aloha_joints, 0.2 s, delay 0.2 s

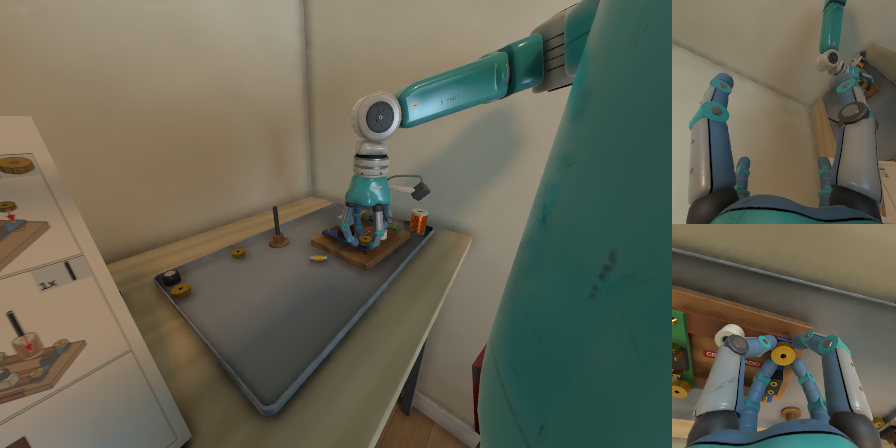R joints 33 90 -49 124 -99 72 166, 332 -413 55, 1 0 -100, 53 85 1, 28, tips 0 -20 123, 21 0 123, 0 21 123, -20 0 123. L joints 61 39 -29 139 -122 50 -74, 339 -20 424, 28 -96 -7, -92 -25 -29, 126, tips 0 73 123, 73 0 123, 0 -73 123, -73 0 123. Torso joints 433. Base. Head -51 24. Camera 134 -72 260, 57 -71 -41, -78 -62 0
[1.059, 0.680, -0.500, 2.426, -2.132, 0.868, -1.288, 1.00, 0.000, 0.073, 0.123, 0.073, 0.000, 0.123, 0.000, -0.073, 0.123, -0.073, 0.000, 0.123, 0.578, 1.578, -0.854, 2.171, -1.725, 1.262, 2.906, 0.22, 0.000, -0.020, 0.123, 0.021, 0.000, 0.123, 0.000, 0.021, 0.123, -0.020, 0.000, 0.123, 0.433, 0.000, 0.000, 0.000, -0.898, 0.418]

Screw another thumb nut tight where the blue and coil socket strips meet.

[1.059, 0.680, -0.500, 2.426, -2.132, 0.868, -1.288, 1.00, 0.000, 0.073, 0.123, 0.073, 0.000, 0.123, 0.000, -0.073, 0.123, -0.073, 0.000, 0.123, 0.602, 1.589, -0.855, 2.182, -1.708, 1.282, 2.388, 0.25, 0.000, -0.022, 0.123, 0.022, 0.000, 0.123, 0.000, 0.023, 0.123, -0.023, 0.000, 0.123, 0.433, 0.000, 0.000, 0.000, -0.896, 0.416]
